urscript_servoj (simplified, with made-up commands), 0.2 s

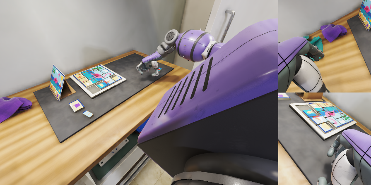R joints -25 78 60 72 119 -68 -44, 394 -585 52, -3 21 -98, 98 22 2, 31, tips 16 15 107, 16 78 108, 7 43 75, -10 40 66. L joints 121 14 -63 113 57 -116 81, 484 -31 206, 0 0 -100, -100 0 0, 96, tips 15 12 123, 21 -106 124, 4 -106 125, -13 -107 122. Torso joints 313. Base. Head -61 40. Camera 158 -74 404, 38 -67 -64, -87 -49 0
right: servoj([-0.4443, 1.3657, 1.0555, 1.2644, 2.0715, -1.1813, -0.7626])
right: rq_move(173)
right: set_thumb([0.016, 0.015, 0.107])
right: set_index([0.016, 0.078, 0.108])
right: set_middle([0.007, 0.043, 0.075])
right: set_ring([-0.010, 0.040, 0.066])
left: servoj([2.1054, 0.2474, -1.1005, 1.9698, 0.9878, -2.0170, 1.4207])
left: rq_move(0)
left: set_thumb([0.015, 0.012, 0.123])
left: set_index([0.021, -0.106, 0.124])
left: set_middle([0.004, -0.106, 0.125])
left: set_ring([-0.013, -0.107, 0.122])
set_torso([0.313])
set_base([0.000, 0.000, 0.0000])
set_head([-1.0587, 0.6983])

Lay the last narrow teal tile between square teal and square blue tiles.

right: servoj([-0.5052, 1.2787, 1.1461, 1.3732, 1.8692, -1.0149, -0.4115])
right: set_thumb([0.015, 0.016, 0.107])
right: set_index([0.015, 0.079, 0.108])
left: servoj([2.1048, 0.2476, -1.1014, 1.9695, 0.9868, -2.0164, 1.4203])
set_base([0.000, 0.000, -0.0001])
